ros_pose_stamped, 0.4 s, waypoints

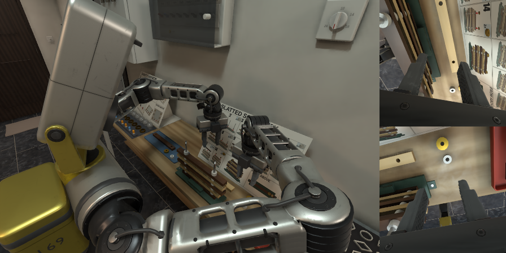R 462 -189 934, 0 0 -100, 1 -100 0, 44. L 480 1 969, 0 0 -100, 90 -43 0, 44. Base. Camera 22 -416 1425, 55 66 -52, 76 -65 -1
right_pose: {position: {x: 0.4624, y: -0.1887, z: 0.9337}, orientation: {x: -1.000, y: -0.007, z: 0.001, w: 0.002}}
right_gripper: {position: 0.0439}
left_pose: {position: {x: 0.4797, y: 0.0013, z: 0.9686}, orientation: {x: -0.846, y: -0.534, z: 0.002, w: 0.001}}
left_gripper: {position: 0.0439}
base: {forward: 0.0000, left: 0.0000, turn_left: 0.000}

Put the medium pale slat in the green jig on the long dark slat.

right_pose: {position: {x: 0.4700, y: -0.2015, z: 0.8359}, orientation: {x: -1.000, y: -0.007, z: -0.001, w: 0.001}}
left_pose: {position: {x: 0.4908, y: -0.0077, z: 0.8629}, orientation: {x: -0.699, y: -0.715, z: 0.001, w: -0.003}}
base: {forward: 0.0001, left: 0.0000, turn_left: 0.000}
